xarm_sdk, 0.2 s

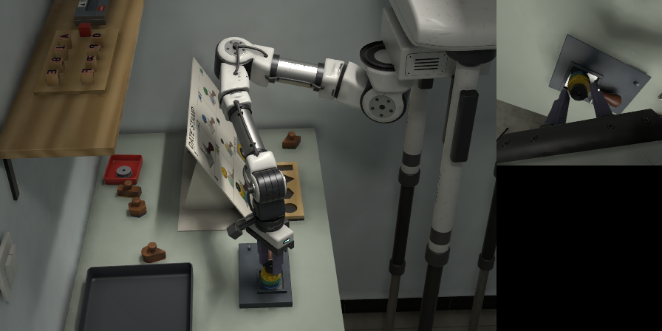R 534 256 80, -1 1 -100, 57 -82 -2, 37. Base. Camera 638 1568 1351, -4 -80 -60, -100 7 -3
arm.set_servo_cartesian([534.4, 255.6, 79.9, -179.1, 0.1, 35.0])
arm.set_gripper_position(285)
base.move(0.0, 0.0, 0.0)

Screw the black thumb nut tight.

arm.set_servo_cartesian([534.3, 255.5, 80.0, -179.1, 0.1, 35.0])
arm.set_gripper_position(123)
